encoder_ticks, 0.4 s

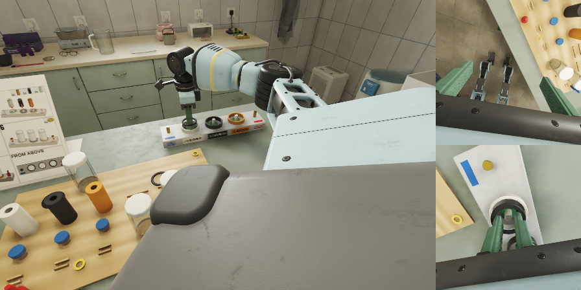R joints 89 76 -62 66 83 -91 -43, 451 -661 75, -1 0 -100, 52 -85 0, 19. L joints 126 3 -67 84 -80 114 -94, 431 -34 318, 0 0 -100, 0 -100 0, 110. Torso joints 432. Base. Head -70 40. Camera 129 -80 502, 26 -72 -64, -94 -34 0
3058,2911,1340,2793,2990,1009,1554,19,3477,2081,1284,3004,1140,3347,975,110,432,0,0,2048,1252,2501

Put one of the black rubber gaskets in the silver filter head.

3033,2908,1337,2788,2996,1038,1553,25,3477,2081,1284,3004,1140,3347,975,110,432,0,0,2048,1253,2501
